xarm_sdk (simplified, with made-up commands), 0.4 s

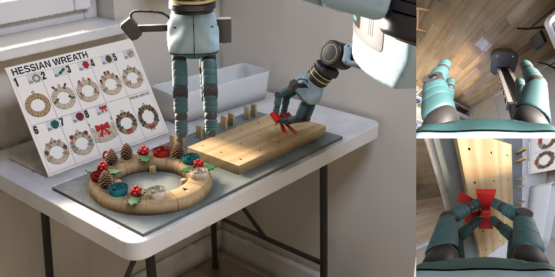R 172 -522 122, 55 -24 -80, 48 -69 54, 11, tips 18 -13 129, 19 15 130, -19 15 130, -19 -14 130. L 427 306 443, 0 0 -100, 0 -100 0, 112, tips 19 66 131, 19 -66 131, -19 -66 131, -19 66 131. Base. Camera 448 1182 754, -4 -93 -37, -100 5 -1
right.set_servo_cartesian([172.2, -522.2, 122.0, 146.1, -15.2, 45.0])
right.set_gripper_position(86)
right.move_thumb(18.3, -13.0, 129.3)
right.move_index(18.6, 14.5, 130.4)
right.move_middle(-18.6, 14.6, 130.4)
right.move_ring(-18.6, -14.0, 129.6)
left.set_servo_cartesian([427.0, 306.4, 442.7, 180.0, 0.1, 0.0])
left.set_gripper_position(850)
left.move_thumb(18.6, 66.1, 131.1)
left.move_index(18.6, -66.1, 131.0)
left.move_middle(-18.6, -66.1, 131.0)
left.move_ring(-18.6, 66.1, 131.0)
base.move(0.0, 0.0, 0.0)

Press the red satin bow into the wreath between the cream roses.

right.set_servo_cartesian([255.0, -444.9, 124.3, 156.5, -10.8, 43.4])
right.set_gripper_position(0)
right.move_thumb(18.6, 14.3, 112.7)
right.move_index(18.6, -27.9, 97.3)
right.move_middle(-18.6, -27.8, 97.8)
right.move_ring(-18.6, 26.2, 98.7)
left.set_servo_cartesian([427.4, 306.4, 442.4, 180.0, 0.2, 0.0])
base.move(0.2, -0.2, 0.0)
